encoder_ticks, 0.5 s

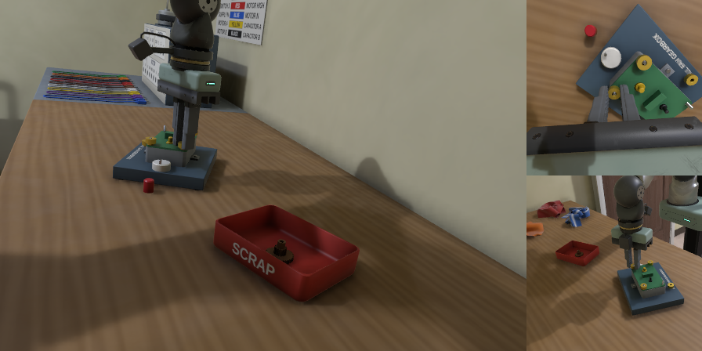R joints -36 51 -18 70 16 61 -5, 620 285 70, 0 0 -100, -37 93 0, 16. Torso joints 452. Camera 449 -385 256, 42 85 -32, 91 -40 14
1635,2629,1839,2843,2234,2747,1988,16,452

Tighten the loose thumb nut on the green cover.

1558,2656,1694,2843,2361,2772,2662,0,452
